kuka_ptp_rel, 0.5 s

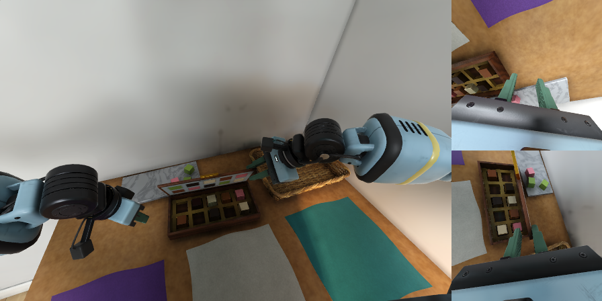R joints 112 53 -90 119 -99 49 -36, 502 -119 149, 30 55 -78, 90 10 42, 22. L joints 98 58 -80 130 66 -82 49, 433 217 84, 24 -9 -97, 39 92 1, 40. Torso joints 396. Base. Head -6 43. Camera 200 -8 526, 73 -7 -68, -10 -99 0

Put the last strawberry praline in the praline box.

L: PTP_REL {A1 0.78, A2 1.33, A3 1.00, A4 -9.81, A5 7.61, A6 5.80, A7 -29.62}
